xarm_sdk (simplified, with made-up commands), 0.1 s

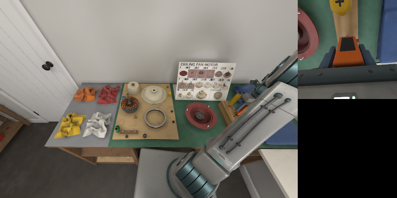R 441 -377 160, 0 0 -100, 6 -100 0, 53. Base. Camera 0 158 717, 64 7 -77, 10 -99 0
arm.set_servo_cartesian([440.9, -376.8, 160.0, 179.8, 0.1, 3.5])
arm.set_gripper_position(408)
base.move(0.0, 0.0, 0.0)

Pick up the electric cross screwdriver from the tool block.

arm.set_servo_cartesian([441.0, -376.9, 160.0, 179.8, 0.1, 3.5])
arm.set_gripper_position(246)
